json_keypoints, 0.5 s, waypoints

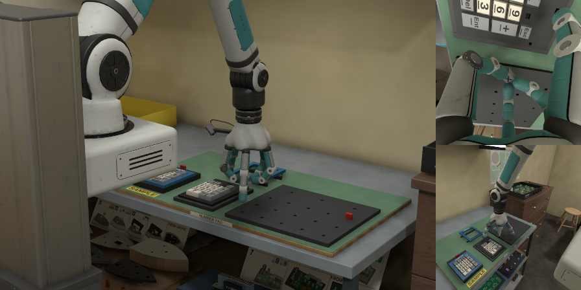R 537 59 63, 0 -1 -100, 79 -61 1, 15, tips 0 -15 133, 90 -29 145, 9 13 133, -9 13 133, -90 -29 145. Base. Camera -658 -990 640, 69 66 -29, 69 -72 0
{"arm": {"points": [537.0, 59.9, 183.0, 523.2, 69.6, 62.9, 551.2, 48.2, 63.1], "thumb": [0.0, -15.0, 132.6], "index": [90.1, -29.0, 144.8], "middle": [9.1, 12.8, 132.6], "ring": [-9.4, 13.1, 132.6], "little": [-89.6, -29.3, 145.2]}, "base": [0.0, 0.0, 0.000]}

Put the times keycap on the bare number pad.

{"arm": {"points": [542.3, 140.0, 173.8, 532.0, 138.6, 53.9, 551.9, 140.3, 53.8], "thumb": [0.0, -10.0, 128.7], "index": [89.6, -28.7, 145.0], "middle": [6.0, 8.2, 129.3], "ring": [-6.4, 8.8, 129.5], "little": [-89.4, -29.2, 145.3]}, "base": [0.1, -0.1, 0.000]}
